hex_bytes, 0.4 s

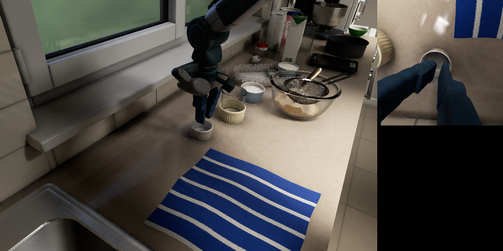R 55 424 666, 1 100 7, -75 5 -66, 9. Camera 1407, 2 56 83, 100 -4 0

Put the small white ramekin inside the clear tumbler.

7CE80D998800800800E51
